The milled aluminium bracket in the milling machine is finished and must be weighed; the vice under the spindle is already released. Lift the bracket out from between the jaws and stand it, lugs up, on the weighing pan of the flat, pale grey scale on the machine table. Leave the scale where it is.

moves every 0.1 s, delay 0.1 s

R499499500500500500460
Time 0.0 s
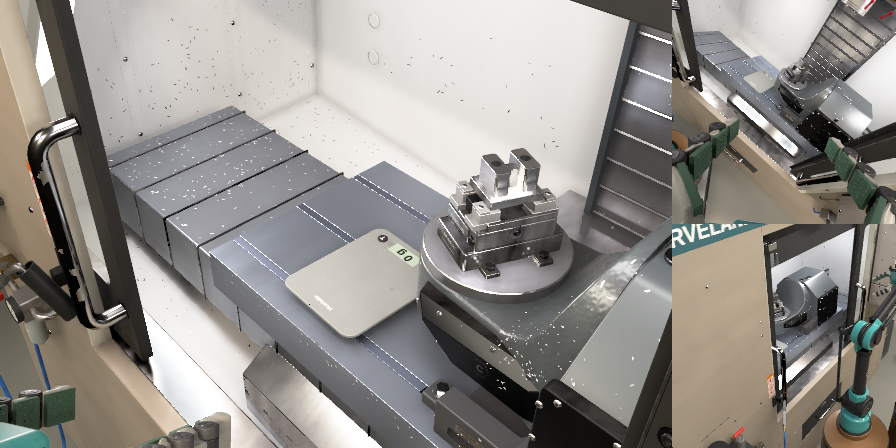C538 R464596325544555571590476464116

R501499503501501499500
R504500509502502498500
R509501520504504496500
R515501532506507494500
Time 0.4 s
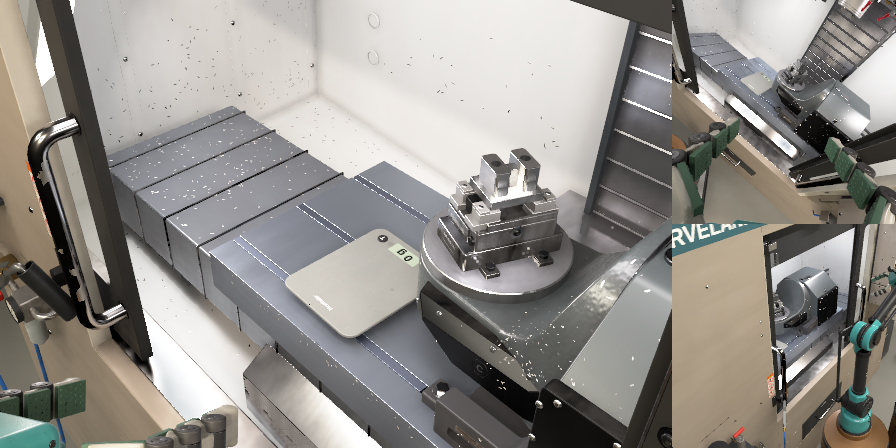C538 R466596328546553571589475461114

R520501541508509491500
R523501547509511490500
R524501549510511490500
R524501550510511490500
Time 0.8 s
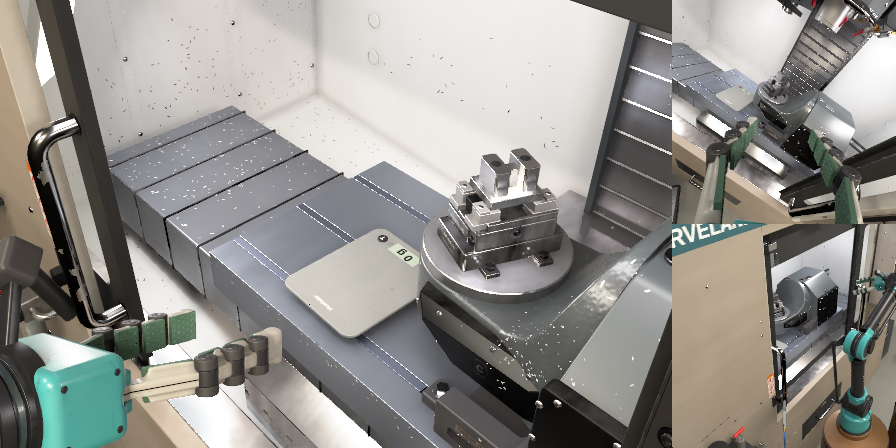C538 R475597346561538570579470447076

R524500549510512489500
R524500550510512489500
R524500549510512490500
R525500549510512490500
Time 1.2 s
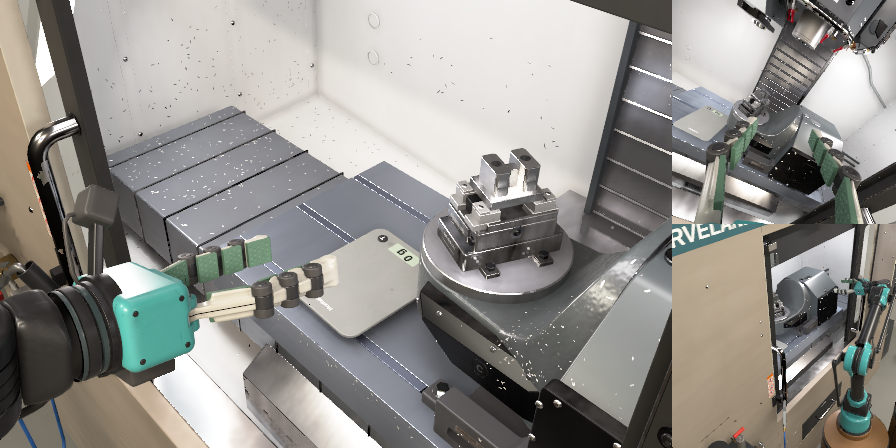C538 R486598367575519563565469431076

R524501547510512491500
R522501545510511492500
R522502544509510493500
R523503544507510495500
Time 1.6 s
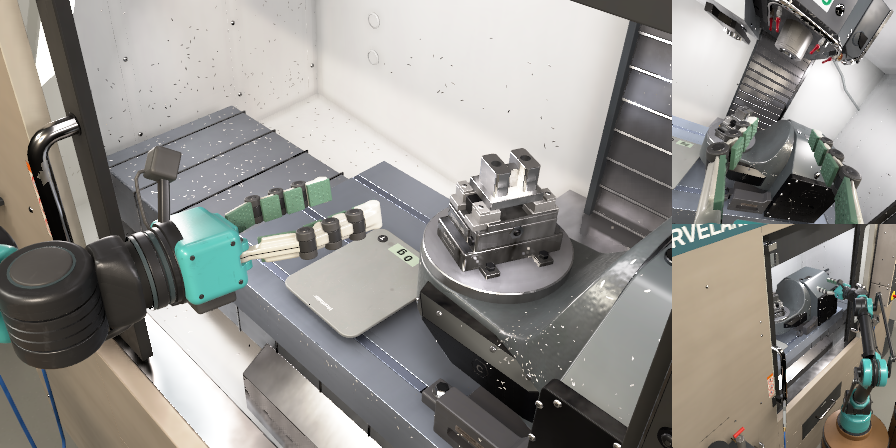C538 R497598387586501551549473418076

R524504544506510497500
R526506544505510501500
R528506545504510505500
R531502545503510507500
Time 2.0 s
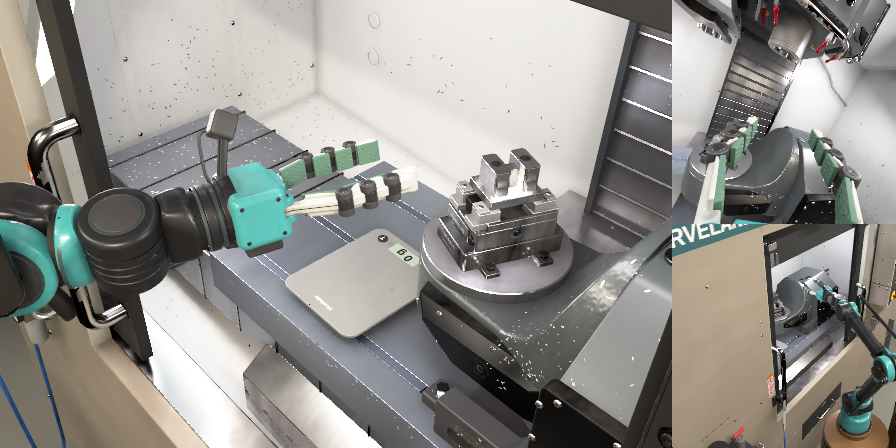C538 R508601406593496538536479409076

R530500542503509507500
R523504534502506508500
R515510528501504509500
R512513524501502510500
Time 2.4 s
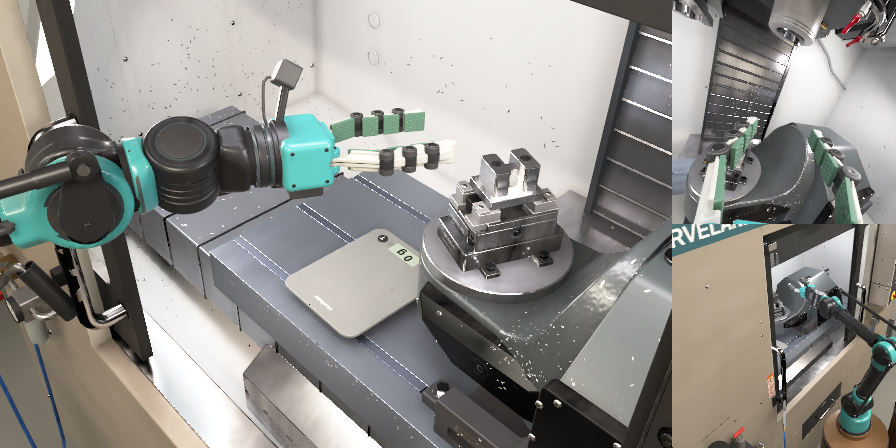C538 R519603422596505527527486405076

R513515526500502512500
R515519529500502515500
R515522531500501518500
R513522529500501519500
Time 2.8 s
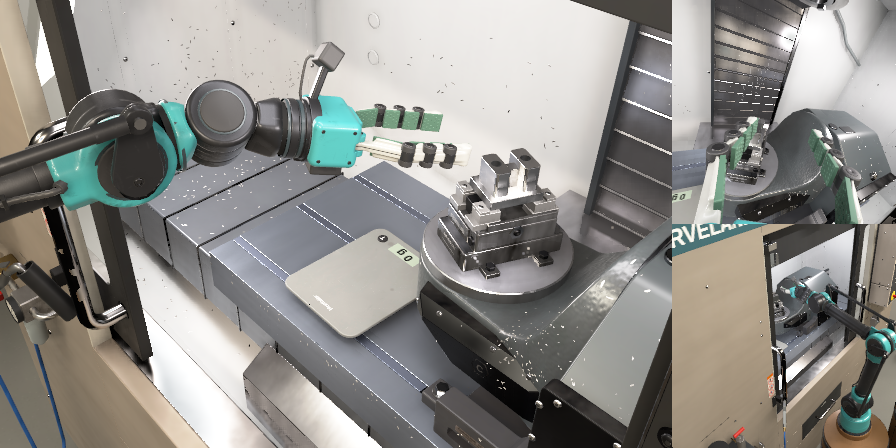C538 R526611434594524523526492404076

R510520526499500519500
R507518523499499517500
R505515519500499515500
R504512515500500512500
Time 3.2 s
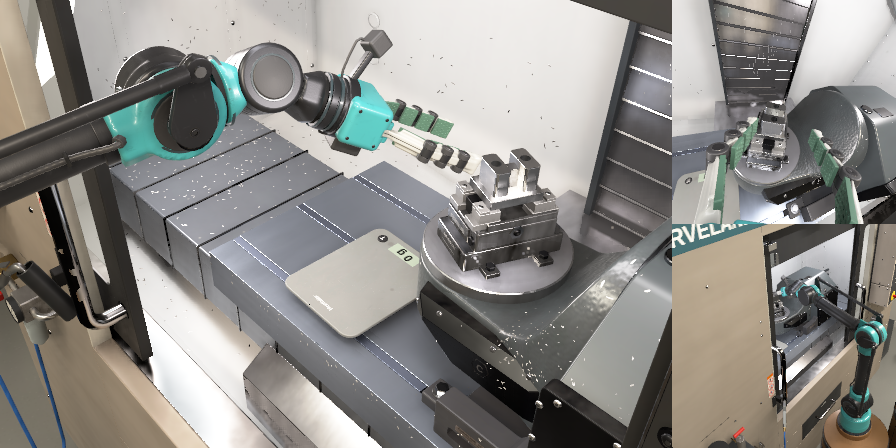C538 R530620445585548522527497404076

R502508511500500508500
R500504506500499505500
R500501502500499503500
hold
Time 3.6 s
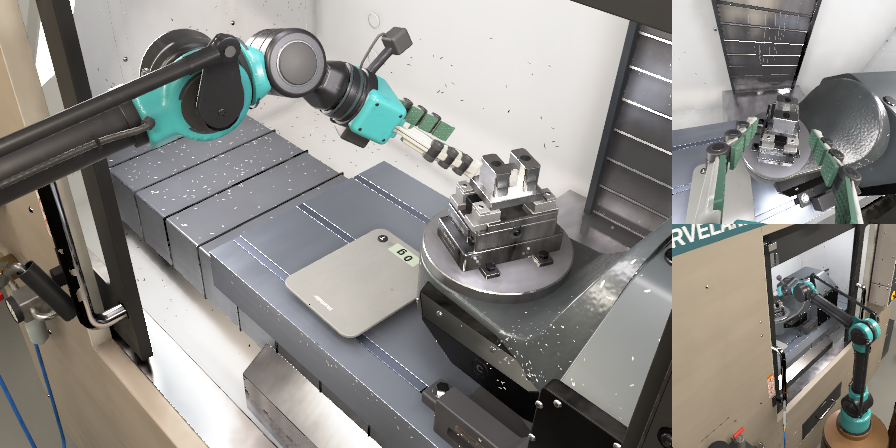C538 R531624450579557523528500404076

hold
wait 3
R498498499
R497497499
hold
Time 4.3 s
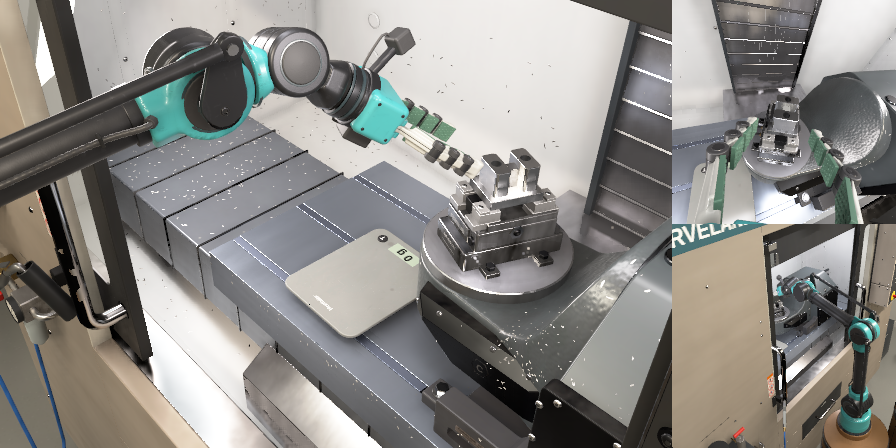C538 R531624449579558523528500404076

hold
hold
R502501500
R507504501
R515510502
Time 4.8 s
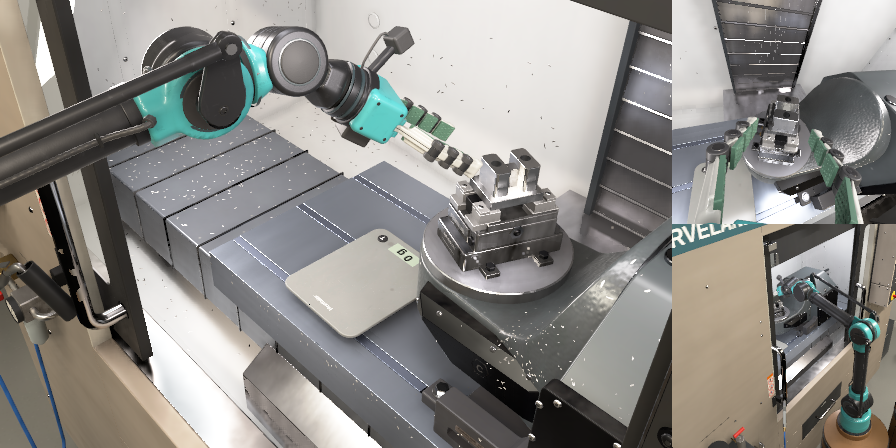C538 R532624449579558523528500404076

R520514503499500500500
R521515504
R520514504
R516511503
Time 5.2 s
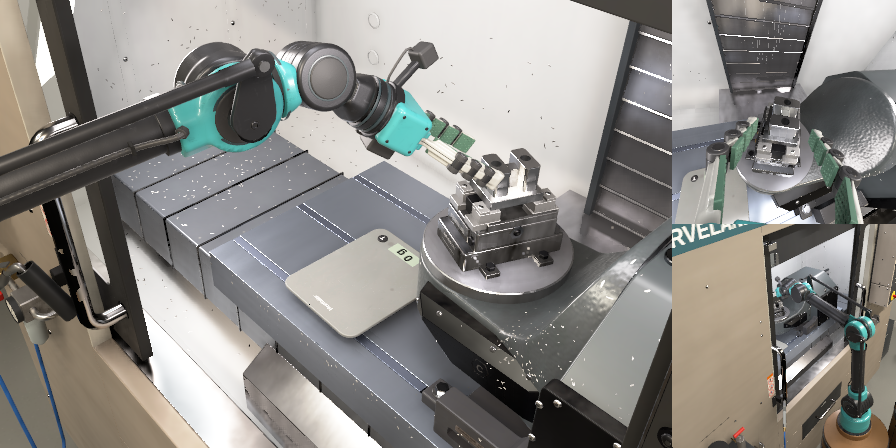C538 R540630451578558522528500404076

R512508503
R508505502
R505503501
hold
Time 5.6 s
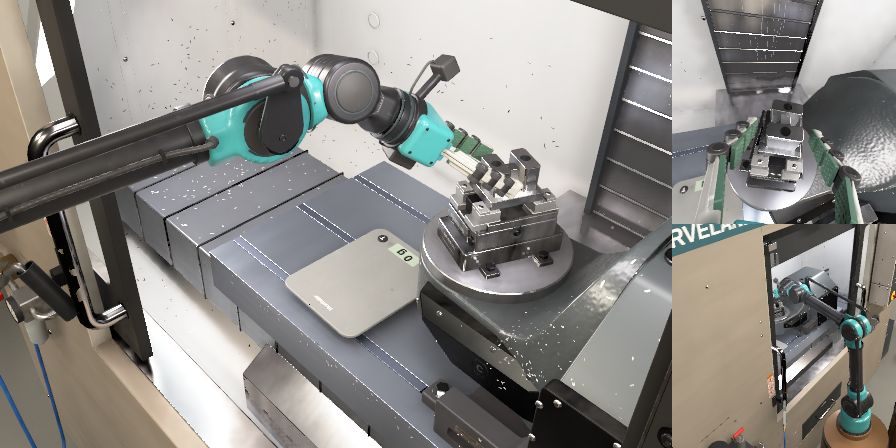C538 R546635453579558522528499404076

hold
hold
R498498499500500500460
R499498499500500500460
R499498499500500500460
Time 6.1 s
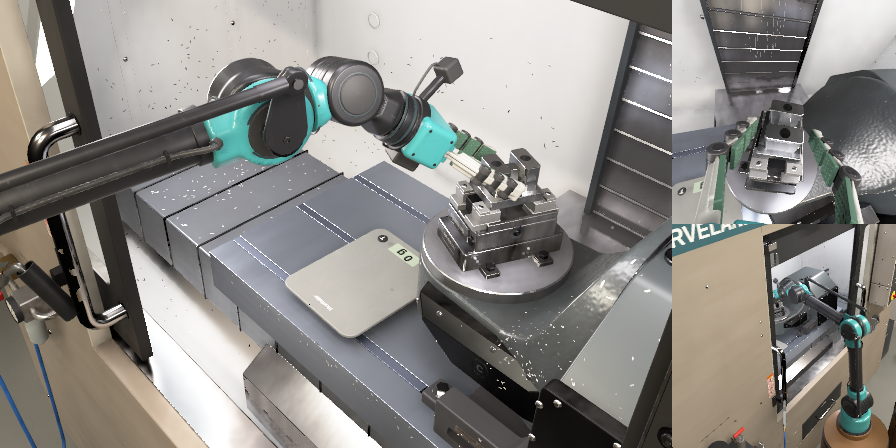C538 R546635453578558522528499404076

hold
R498498500500500500460
R498498500500500500460
R499498499500500500490
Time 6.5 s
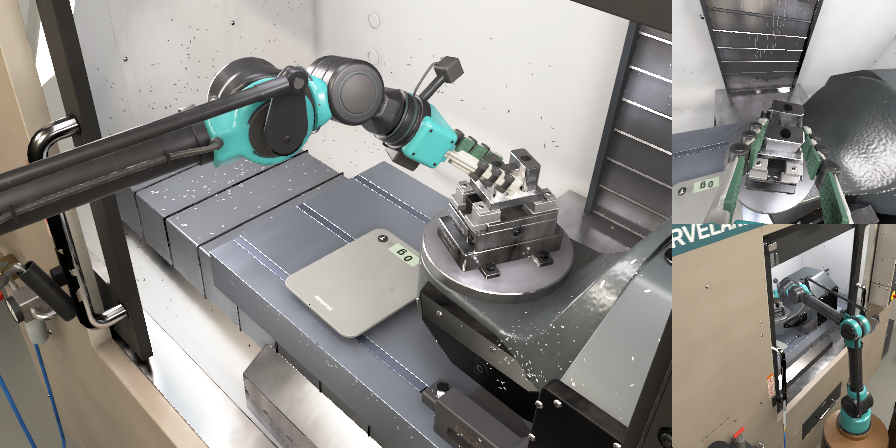C538 R546635453578558522528499404048

R499498499500500500490
R499497499500500500490
R499493500
R498486499
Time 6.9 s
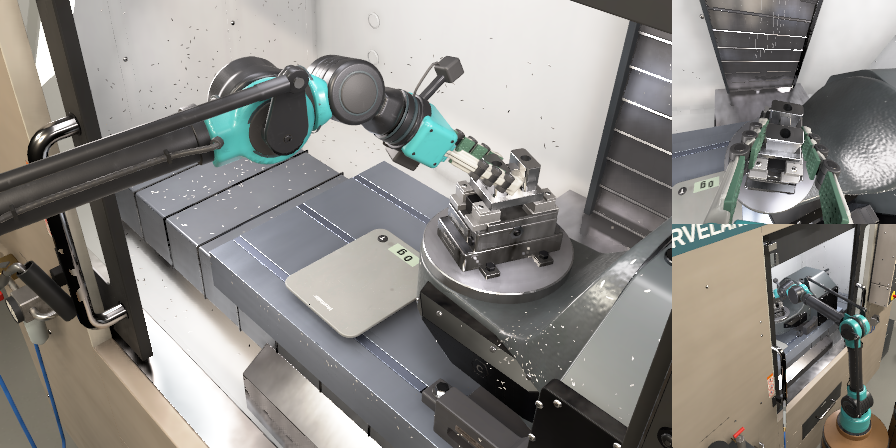C538 R547635453578558522527499404047

R498478499
R498474499
R499477499
R499485499
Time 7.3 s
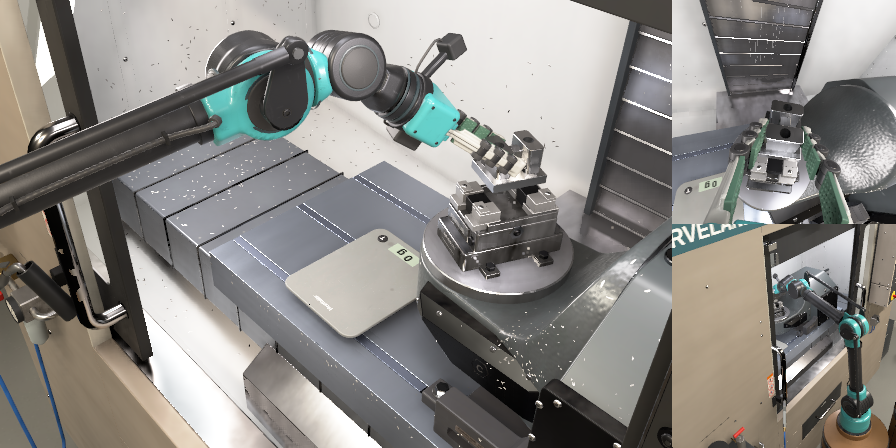C538 R546627453578559522527499404047

R499492499
hold
R498497499501500499500
hold
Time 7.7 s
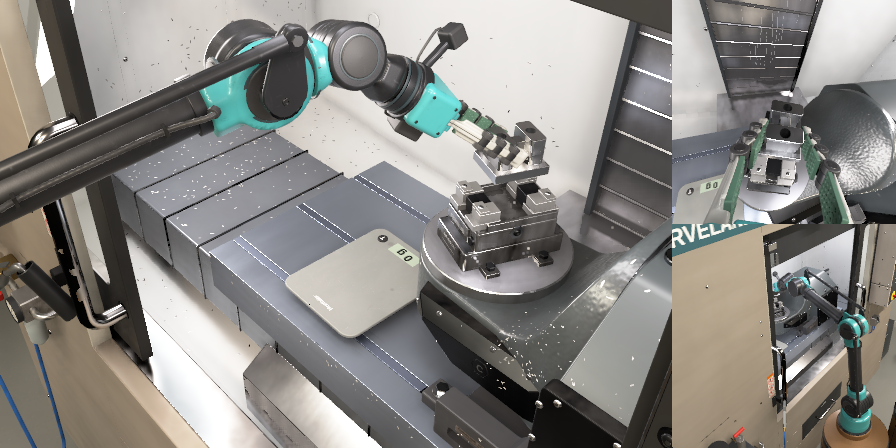C538 R547624453578558522528499404047

hold
R492498502
R484498505500499499500
R472497509
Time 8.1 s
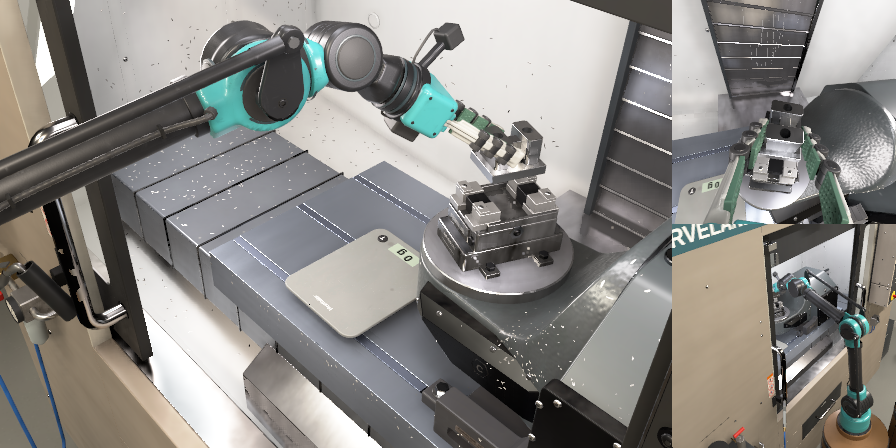C538 R545625454578558523528500404047

R461498512500499500500
R452500516500498500500
R449502517500497500500
R448507518500497500500
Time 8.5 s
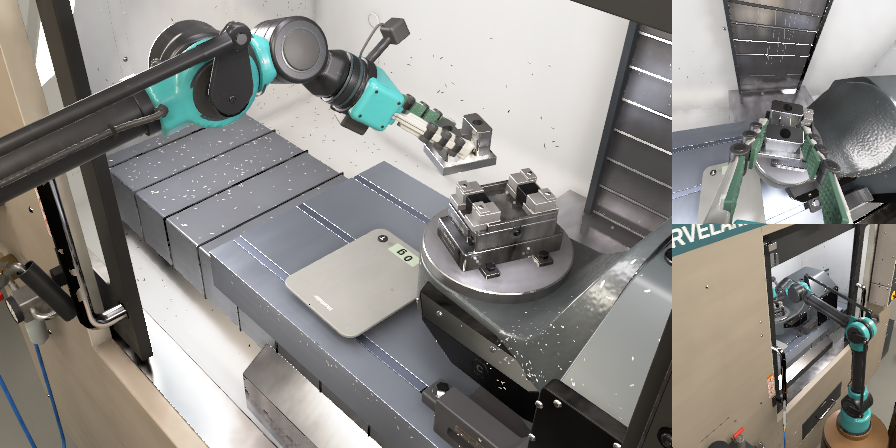C538 R528625459578557524530499405047

R449513517501497500500
R453521516501497500500
R458529514500497500500
R465539512500497501500
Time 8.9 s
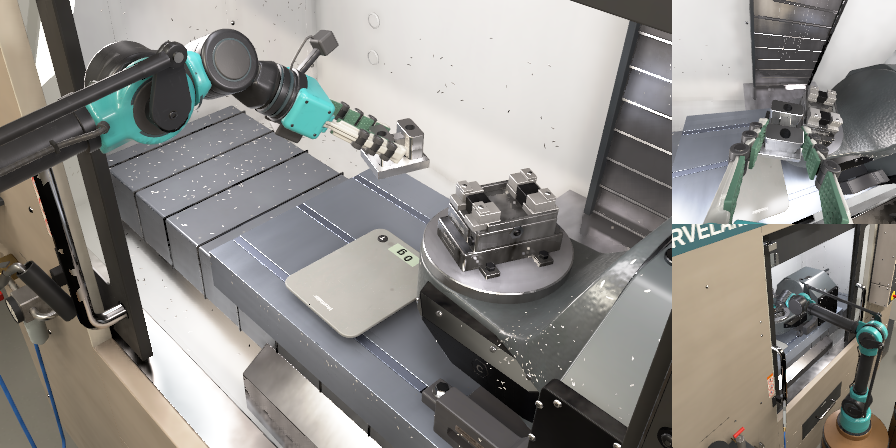C538 R508633467578557527534500406047

R472545509500497501500
R481549506
R488551503500498500500
R494552501
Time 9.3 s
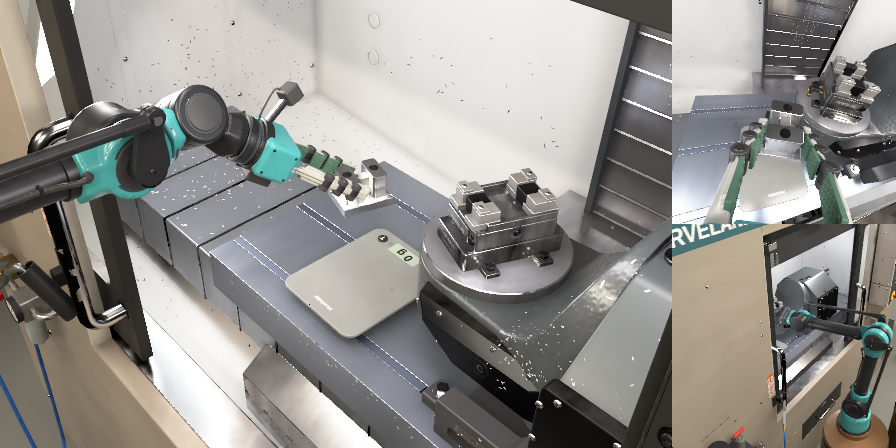C538 R498654470577557530536500407047

R498552500
R500550499
R501546498
R500538498
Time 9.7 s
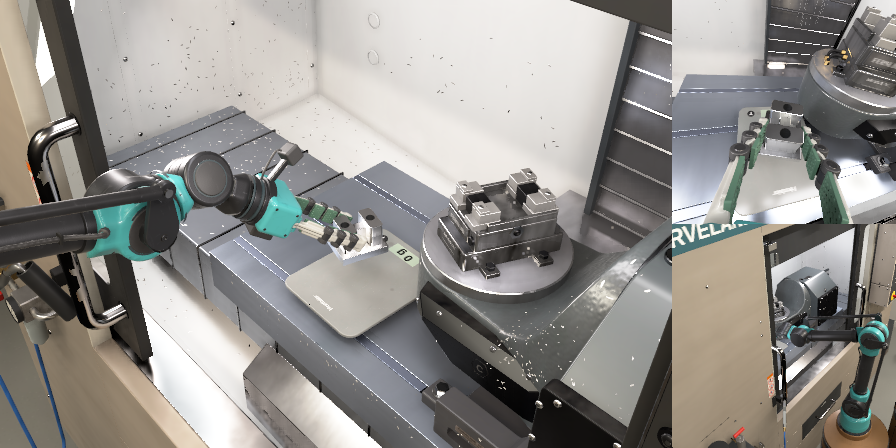C538 R497676470576557531537500407047

R499529499
R499519499
R499510499
R499503499
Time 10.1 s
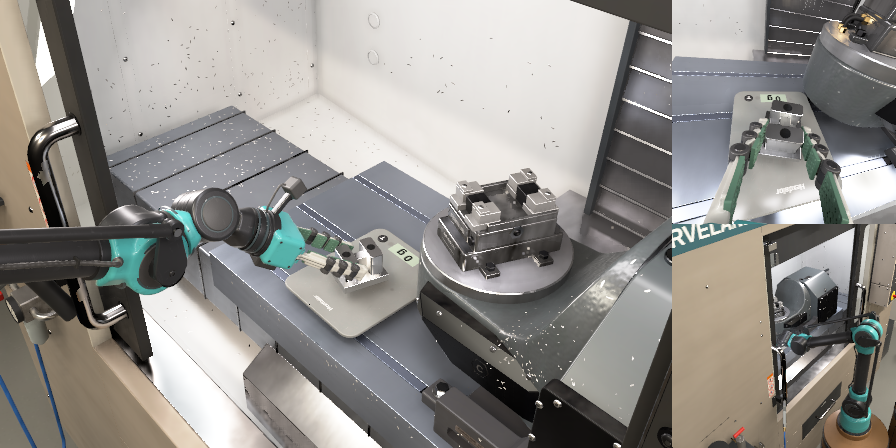C538 R498689470576557531537500407047

hold
hold
hold
R498499499
R498501499
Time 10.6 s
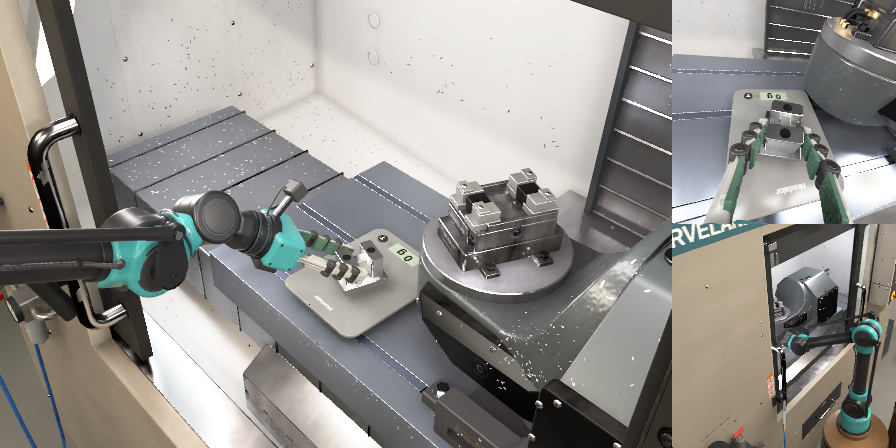C538 R498690470576557530537500407047

R499503499
R499503500
R499503500
R499498499
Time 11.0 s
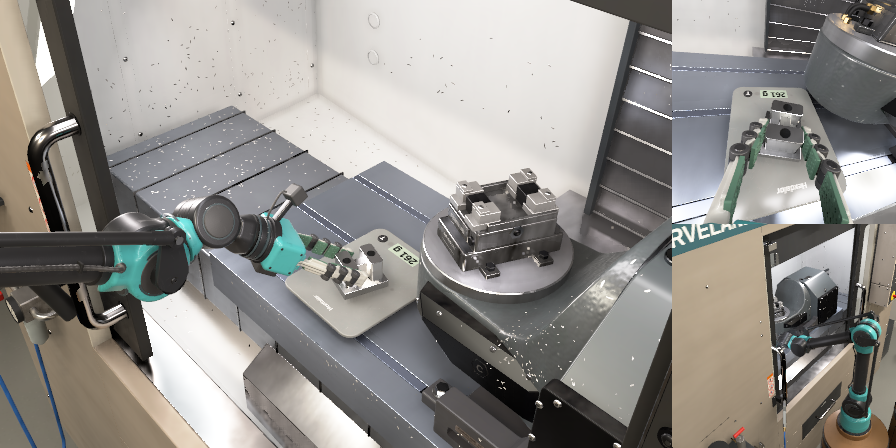C538 R498691470576557530537499407047

hold
hold
hold
hold
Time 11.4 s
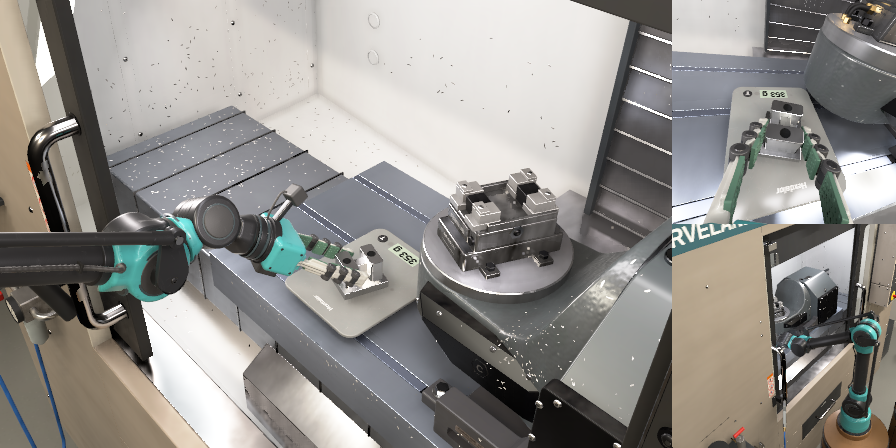C538 R498691470576557530537499407047

hold
R499498500500500500529
hold
hold
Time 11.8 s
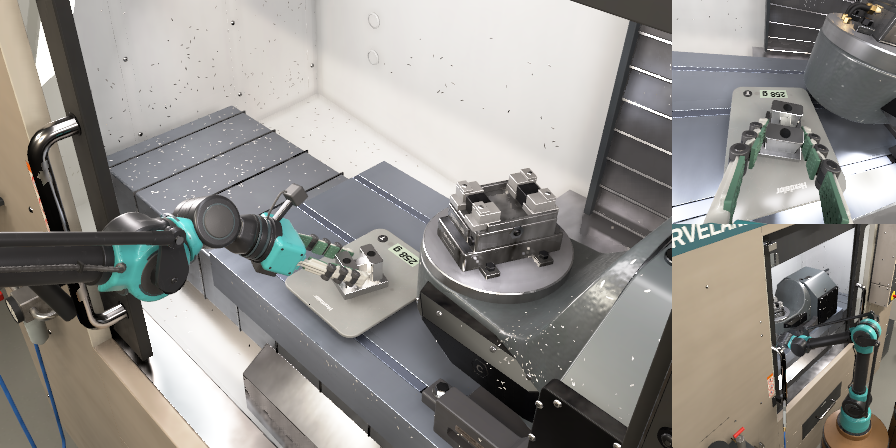C538 R498691470576557530537499407047

hold
hold
hold
hold
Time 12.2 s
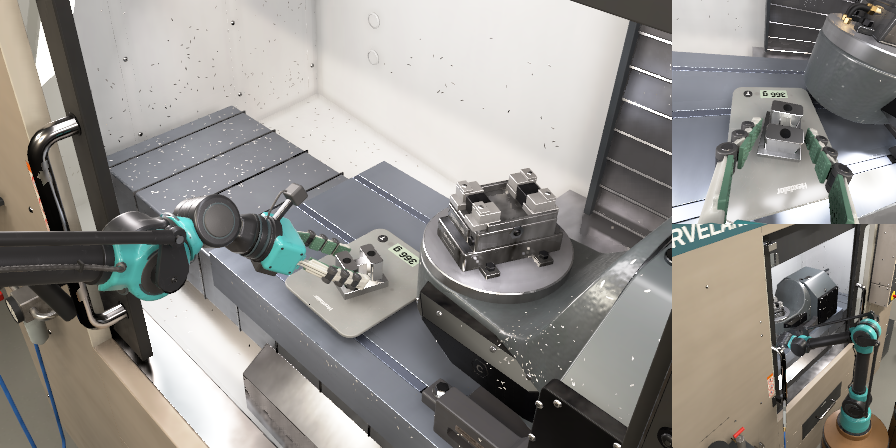C538 R498691470576557530537499407072

hold
R498498499
R495496498
R491493497
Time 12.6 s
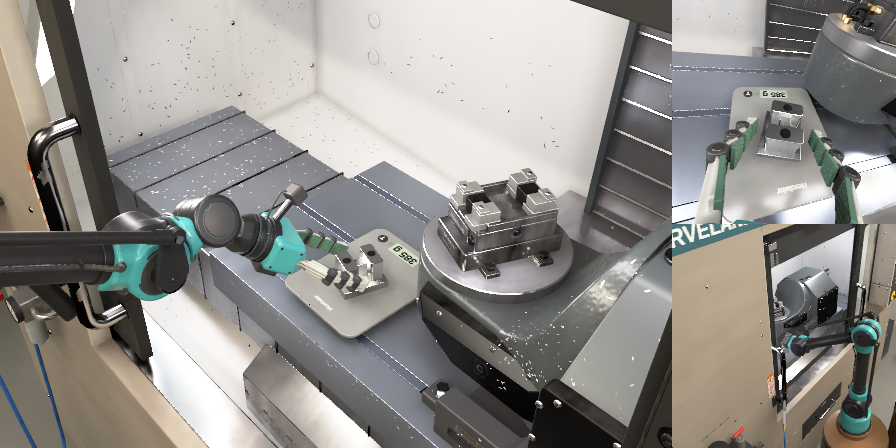C538 R498691470576557530537499407076

R485487494
R479481491
R473473489
R470468488
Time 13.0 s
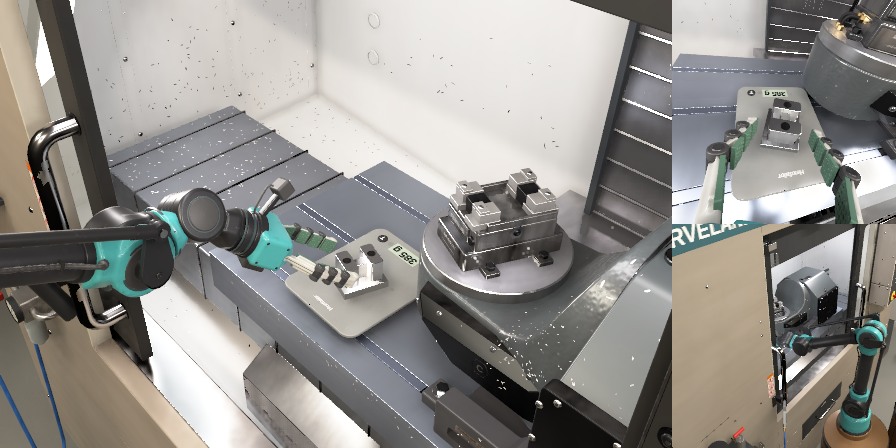C538 R492686468576558530537499407076

R471467488
R475469489
R482477493
R490486496
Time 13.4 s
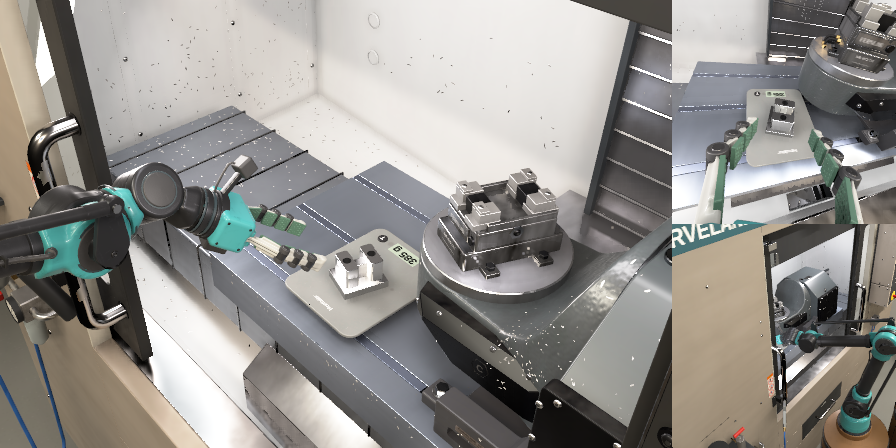C538 R480673463576558530537499407076

R496493498
hold
hold
hold
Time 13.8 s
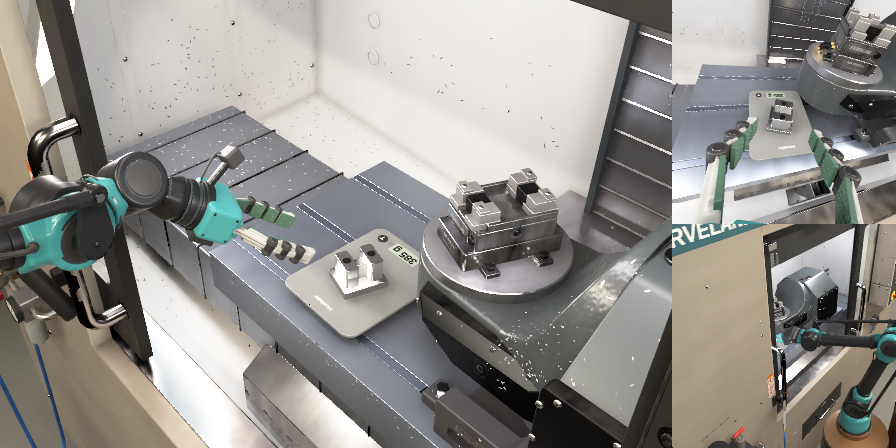C538 R478670462576557530537499407076

hold
hold
R500499500
hold
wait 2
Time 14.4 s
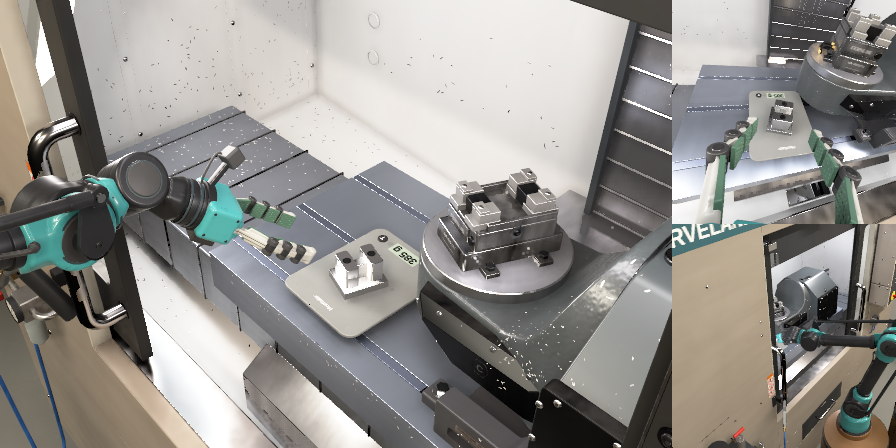C538 R478670462576557530537499407076

hold
hold
hold
hold
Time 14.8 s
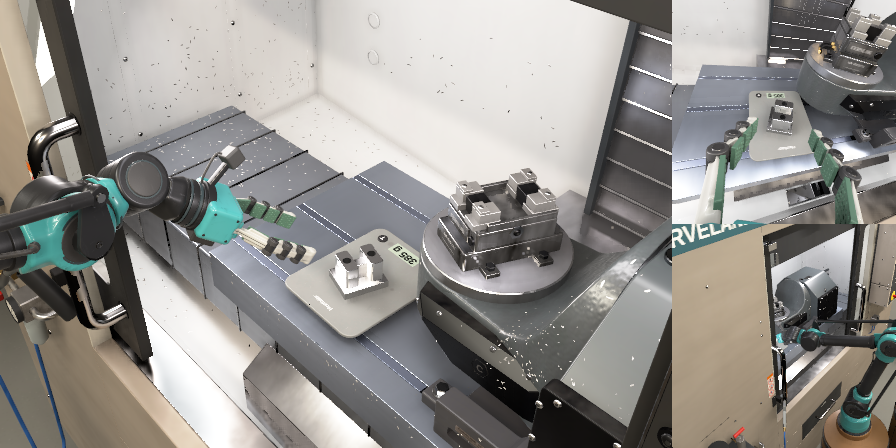C538 R478670462576557530537499407076

hold
hold
hold
hold
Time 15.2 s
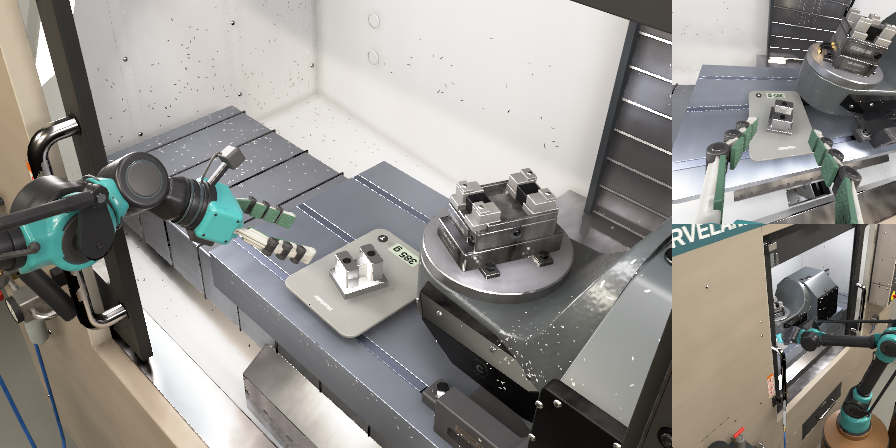C538 R478670462576557530537499407076

done
